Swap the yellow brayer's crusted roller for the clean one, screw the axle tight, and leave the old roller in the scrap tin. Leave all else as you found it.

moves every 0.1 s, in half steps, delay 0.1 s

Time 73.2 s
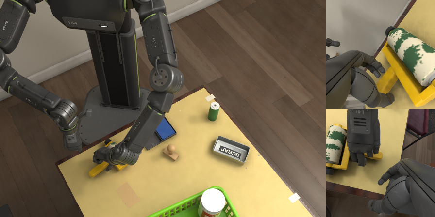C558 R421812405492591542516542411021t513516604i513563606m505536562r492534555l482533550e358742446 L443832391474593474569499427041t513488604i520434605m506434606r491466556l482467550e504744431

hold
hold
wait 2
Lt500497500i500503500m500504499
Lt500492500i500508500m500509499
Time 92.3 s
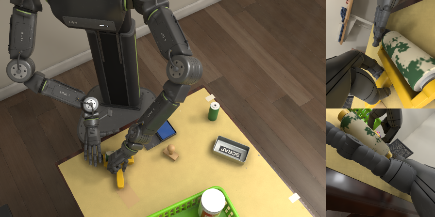C558 R434845411503593463514463408080t602501526i523628570m503629586r485621582l467603572e365777465 L459833385506592462599500515016t512476604i519448605m506447605r492464547l481465543e518736433

R511478447i499495508
R520504404i499496506 Lt507471488
R518530411i499497504e559496478
R510544448i500498503e548506492
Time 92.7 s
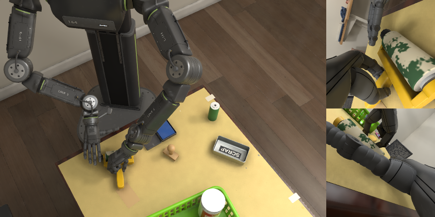C558 R435841407503593463515463408080t602501526i523623579m503629586r485621582l467603572e365775463 L459833385506592462599499515016t512476604i519448605m506447605r492464547l481465543e518736433

R497534497i500499501e517510505
R491516530e492510512
R488504551i500501498
R485500564
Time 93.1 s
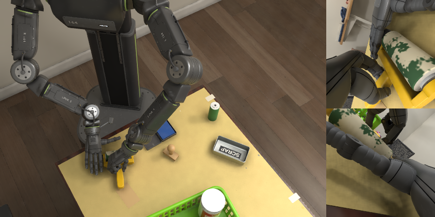C558 R436845402503593463514463408080t602501526i522622580m503629586r485621582l467603572e370775462 L459833385506592462599500515016t512476604i519448605m507447605r492464547l481465543e518736433

R486494568i500497502
R485486564i500493508
R492472540i500489512
R499464506i500490512e484484490
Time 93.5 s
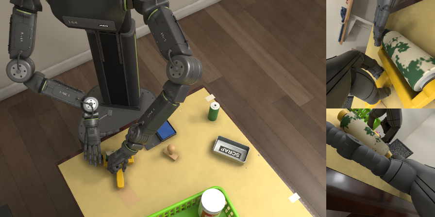C558 R434844411503593463514462408080t602501526i522623577m503629586r485621582l467603572e365777465 L459833385506592462599500515016t512476604i519448605m507447605r492464547l481465543e518736433

R510480448e517480473
R518504405i500493508e550482467
R518530411i500500501e559496478
R510544448i500505495e547508495 L501510502502500499500
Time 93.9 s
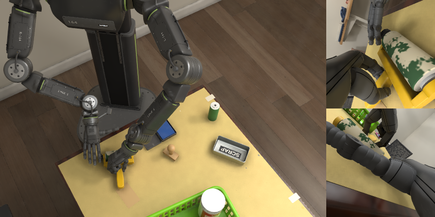C558 R435841409503593463514463408080t602501526i522614588m503629586r485621582l467603572e365775463 L459833385506592462599499515016t512476604i519448605m507447605r492464547l481465543e518736433

R500534497i500506493e519512508
R493516529i500505494
R488506551i501506492 Lt507471487i498513495m498515493
R485502564i501506491
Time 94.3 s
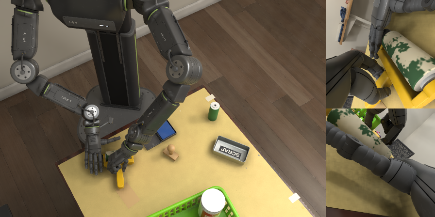C558 R436845401503593463514462408080t602501526i522620583m503629586r485621582l467603572e370775462 L459833385507592462599499515016t512476604i519448605m507447605r492464547l481465543e518736433

R483498571i501506491
R485490567i501505491
R490474542i500502495e470496504
R497458518i499498503e478484492
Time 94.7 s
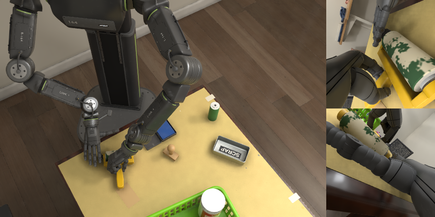C558 R434845410503593463514463408080t602501526i523627572m503629586r485621582l467603572e364777466 L459833385507592462599499515016t512476604i519448605m506447605r492464547l481465543e517736433

R495448522i499494509
R493448542i499495508
R491460543i500497504
R494476531i500499501
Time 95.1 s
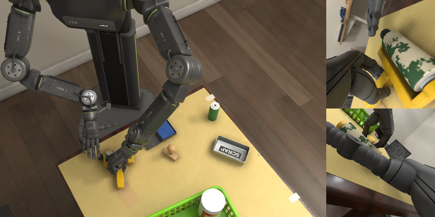C558 R433838415503593463514463408080t602501526i522622579m503629586r485621582l467603572e360775465 L459833385507592462599499515016t512476604i519448605m506447605r492464547l481465543e517736433

Ri500498501
Ri500499501
hold
hold
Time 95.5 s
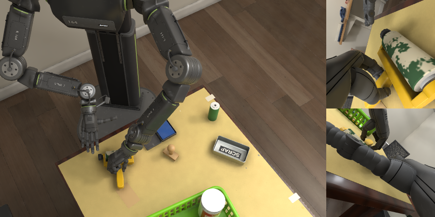C558 R433835419503593463514463408080t602501526i522621581m503629586r485621582l467603572e358775466 L459833385507592462599499515016t512476604i519448605m506447605r492464547l481465543e517736433

R503508485
R508516462500502500500
R516530431500506500500e546500481
R522538407499508498500e565502475
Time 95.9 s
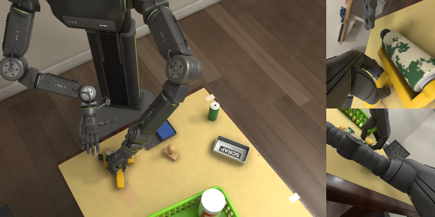C558 R433836417503593463514463408080t602501526i522621581m503629586r485621582l467603572e359775466 L459833385507592462599499515016t512476604i519448605m506447605r492464547l481465543e517736433

R523538404499508498500e571500476
R520534420500508497500
R512540454
R507546489
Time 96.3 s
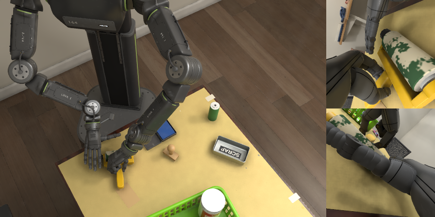C558 R436842402502593463510463408080t602501526i522621581m503629586r485621582l467603572e368775462 L459833385507592462599499515016t512476604i519448605m506447605r492464547l481465543e517736433

R501536520
R496516539
R493504558i500498502
R490500567i501495506e470510517
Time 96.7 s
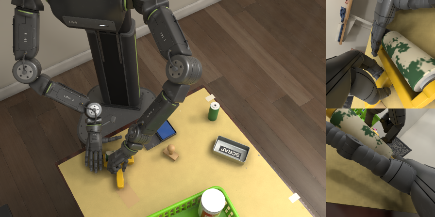C558 R437846404503593462508462408080t602501526i522623577m503629586r485621582l467603572e371777464 L459833385507592462599499515016t512476604i519448605m506447605r492464547l481465543e517736433

R490496570i501491510e470508517
R492488566i502490512e470504514
R494476543i503491511e475496505
R498466507i503490512
